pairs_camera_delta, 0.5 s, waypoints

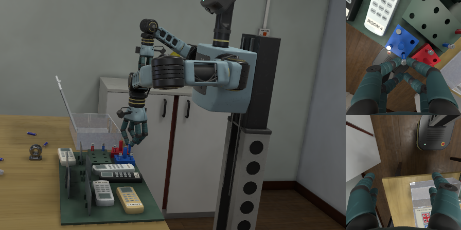R -134 -201 1919, -10 97 23, 19 24 -95, 112, tips 19 -66 131, 19 66 131, -19 66 131, -19 -66 131. L -144 97 1475, -10 97 22, -78 -21 59, 5, tips 19 11 130, 19 -10 131, -19 -5 130, -19 6 130. Base. Camera 525, 10 -97 -23

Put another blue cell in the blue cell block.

R: position x=+0 y=+0 z=+0 rotation rx=+0.0 ry=+0.0 rz=+0.1 thumb thumb_x=+0 thumb_y=+0 thumb_z=+0 index index_x=+0 index_y=+0 index_z=+0 ring ring_x=+0 ring_y=+0 ring_z=+0 | L: position x=+1 y=+8 z=+1 rotation rx=+0.1 ry=+0.0 rz=+0.1 grip=-5 thumb thumb_x=+0 thumb_y=-7 thumb_z=-3 index index_x=+0 index_y=+13 index_z=-5 middle middle_x=+0 middle_y=+11 middle_z=-6 ring ring_x=+0 ring_y=-11 ring_z=-6
